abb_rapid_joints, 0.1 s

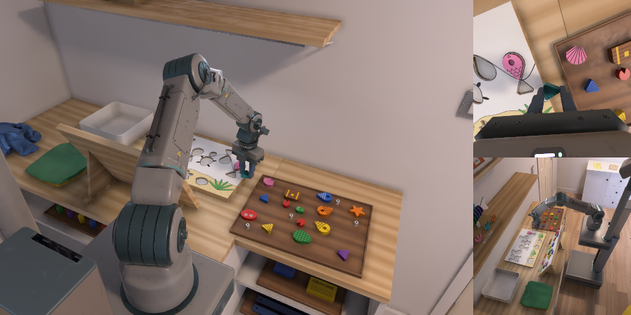R joints -22 59 -26 85 33 43 -3, 642 58 68, 0 -1 -100, -24 -97 1, 31. Torso joints 612. Base. Camera -262 -325 861, 73 34 -59, 44 -90 2
MoveAbsJ [-22.2,59.5,-25.6,85.2,32.7,42.7,-2.8], vmax, fine, tool0;
g_MoveTo 30.7;
Set_torso [612.0];
Set_base [0.0,0.0,0.0];

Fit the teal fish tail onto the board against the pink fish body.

MoveAbsJ [-28.2,61.9,-29.8,82.4,37.3,45.4,12.4], vmax, fine, tool0;
g_MoveTo 1.2;
